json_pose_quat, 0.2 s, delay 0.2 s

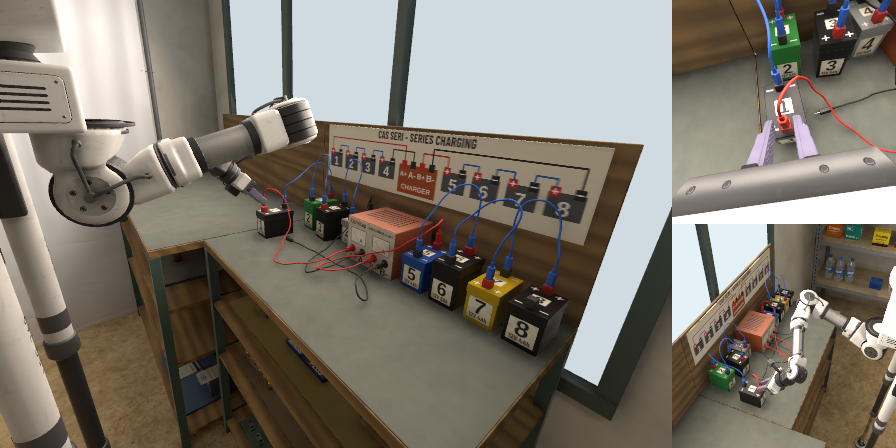R 659 302 132, 71 2 -70, 2 -100 0, 25. Base. Camera 236 -636 410, 59 74 -33, 79 -61 4
{"arm": {"position": [0.659, 0.302, 0.132], "rotation": [0.006, -0.922, -0.009, -0.388], "gripper": 0.025}, "base": [0.000, 0.000, 0.000]}

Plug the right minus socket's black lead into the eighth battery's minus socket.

{"arm": {"position": [0.632, 0.294, 0.160], "rotation": [-0.011, -0.941, 0.036, -0.336], "gripper": 0.021}}
